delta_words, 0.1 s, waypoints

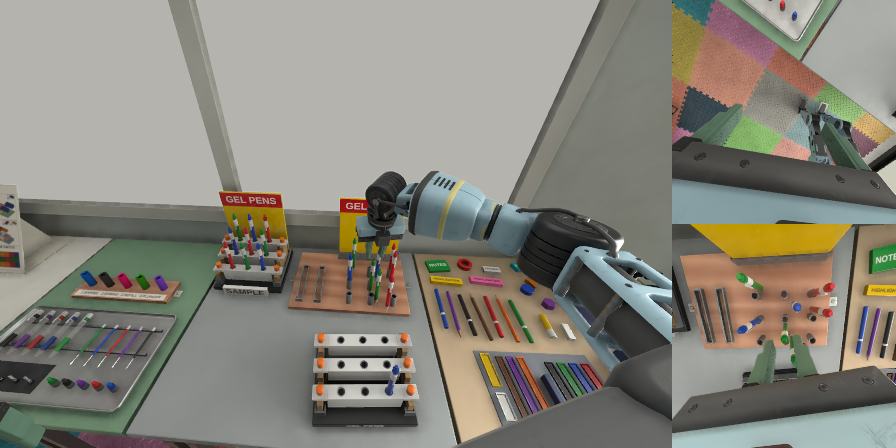R 107 477 521, -1 99 15, 99 0 11, 25. L -447 411 89, -1 100 0, 96 0 27, 110. Base. Head -16 36. Camera 648, 0 59 81, 100 0 0

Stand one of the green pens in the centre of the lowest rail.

R left 1 down 28 near 1 tipaway 0 L right 0 tipaway 0 B500499500 E498504
